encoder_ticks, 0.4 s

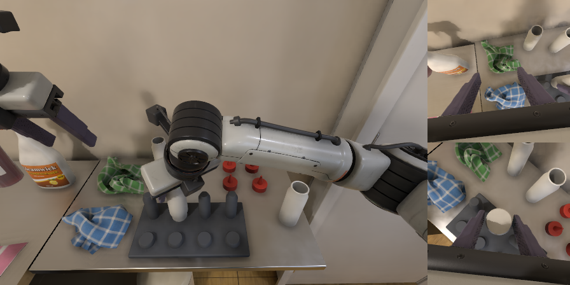R joints 79 8 -75 105 58 -91 -124, 455 91 1017, 39 27 -88, 57 -82 0, 58. L joints 82 61 -50 118 79 -104 -131, 483 298 1141, 47 0 -88, 0 -100 0, 76. Torso joints 397. Base. Head 0 37. Camera 157 0 1381, 80 0 -60, 0 -100 0
2942,2145,1199,3241,2713,1017,632,58,2983,2745,1478,3387,2943,863,557,76,397,0,0,2048,2049,2471

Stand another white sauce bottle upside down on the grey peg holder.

2954,2142,1210,3239,2726,1008,630,58,2983,2745,1478,3387,2943,863,557,77,398,0,0,2048,2049,2471
